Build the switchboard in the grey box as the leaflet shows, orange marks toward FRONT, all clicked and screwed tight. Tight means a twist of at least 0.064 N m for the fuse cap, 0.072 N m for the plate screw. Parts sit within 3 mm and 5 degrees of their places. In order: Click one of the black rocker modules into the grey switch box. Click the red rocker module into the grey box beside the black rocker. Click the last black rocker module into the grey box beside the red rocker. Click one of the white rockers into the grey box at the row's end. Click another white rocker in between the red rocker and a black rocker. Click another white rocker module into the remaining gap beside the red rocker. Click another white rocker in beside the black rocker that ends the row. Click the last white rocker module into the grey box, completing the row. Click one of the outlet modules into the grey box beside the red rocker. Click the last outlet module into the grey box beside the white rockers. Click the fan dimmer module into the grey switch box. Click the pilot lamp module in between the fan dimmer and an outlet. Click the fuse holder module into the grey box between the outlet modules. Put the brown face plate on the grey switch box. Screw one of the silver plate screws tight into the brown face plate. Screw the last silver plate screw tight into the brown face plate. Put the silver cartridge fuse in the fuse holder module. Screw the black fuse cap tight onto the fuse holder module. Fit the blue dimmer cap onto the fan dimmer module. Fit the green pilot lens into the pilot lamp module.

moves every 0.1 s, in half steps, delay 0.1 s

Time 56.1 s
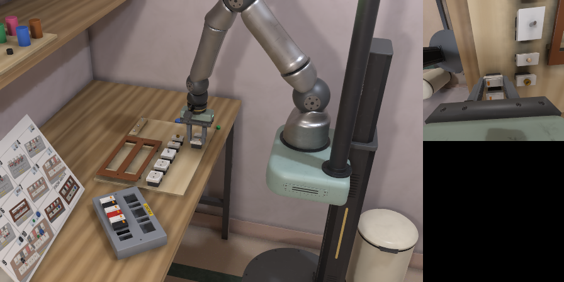C532 R491739629499600500403500525041e522599605

R487434468500490500500
R473440435500484500500
R461456405500482500500
R456478391501482499500
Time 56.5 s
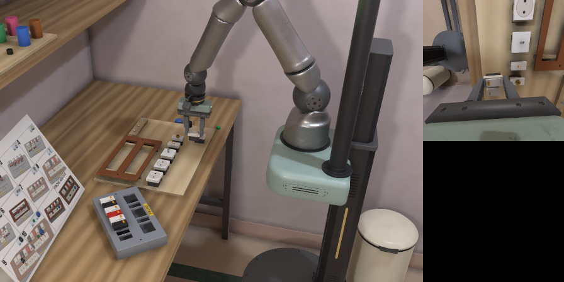C532 R488727621499600500402499517041e531593597

R454492385500482500500
R452498384500482500500
R455500384500482500500
R454500382500480500500
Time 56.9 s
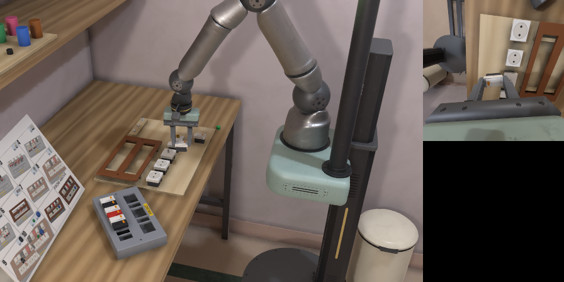C532 R478724596500600500400500504041e531593584

R454500382497478500500
R452500384499480501500
R455500386500480500500
R455500384500480500500
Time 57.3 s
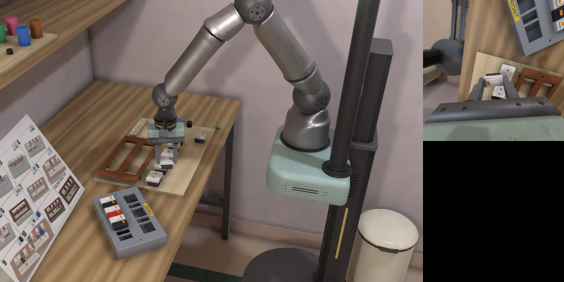C532 R469724573500600500401500490041e528598573

R454502385499480501500
R454502385499480501500
R454500385500482500500
R454500385500482500500
